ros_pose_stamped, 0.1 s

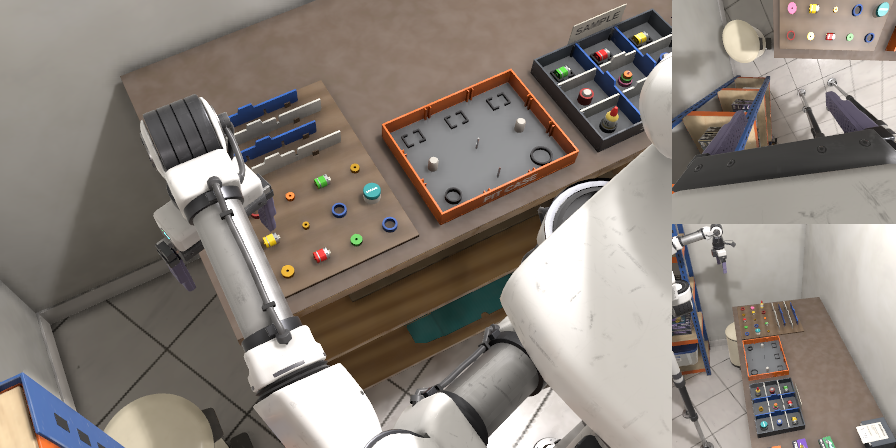R 548 283 330, 0 0 -100, 0 -100 0, 110. Base. Camera 133 415 1085, 41 -29 -87, -65 -76 -5
pose: {position: {x: 0.5475, y: 0.2829, z: 0.3299}, orientation: {x: -1.000, y: 0.000, z: 0.001, w: 0.000}}
gripper: {position: 0.1100}
base: {forward: 0.0000, left: 0.0000, turn_left: 0.000}

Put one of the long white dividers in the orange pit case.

pose: {position: {x: 0.5461, y: 0.2829, z: 0.3308}, orientation: {x: -1.000, y: 0.000, z: 0.000, w: 0.000}}
base: {forward: 0.0127, left: -0.0032, turn_left: 0.000}
